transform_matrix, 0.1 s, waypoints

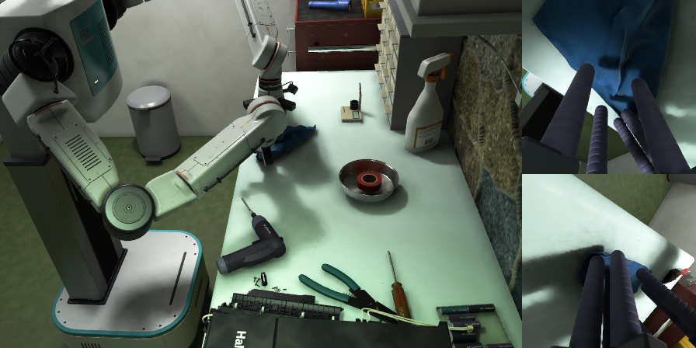R 529 -4 21, -18 57 -80, -95 12 29, 10. L 556 62 39, -5 -1 -100, 86 -52 -4, 50. Camera 690 -1130 808, -12 79 -61, 99 9 -7
right matrix: -0.262 -0.948 -0.177 0.529 -0.815 0.119 0.567 -0.004 -0.517 0.293 -0.804 0.021; gripper: 0.010
left matrix: 0.516 0.855 -0.048 0.556 0.856 -0.517 -0.006 0.062 -0.030 -0.038 -0.999 0.039; gripper: 0.050

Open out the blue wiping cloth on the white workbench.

right matrix: -0.261 -0.949 -0.175 0.529 -0.814 0.119 0.568 -0.004 -0.518 0.291 -0.804 0.019
left matrix: 0.509 0.859 -0.045 0.556 0.860 -0.510 -0.003 0.060 -0.026 -0.037 -0.999 0.013
